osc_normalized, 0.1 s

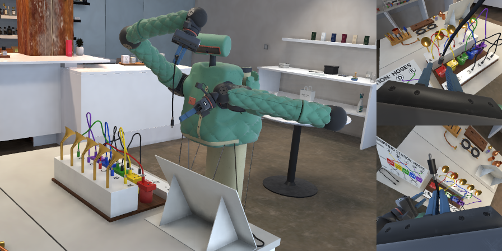R 641 364 620, 51 3 -86, 64 -68 36, 5. L 604 380 379, 77 -36 -52, -58 -74 -34, 34. Base. Camera 1754 1642 780, -66 -71 -25, -74 67 6

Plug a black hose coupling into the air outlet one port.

[0.000, 0.000, 0.000, 0.000, 0.000, 0.000, 1.00, 0.007, -0.002, -0.007, 0.003, -0.006, -0.011, 0.39, 0.000, 0.000, 0.000]
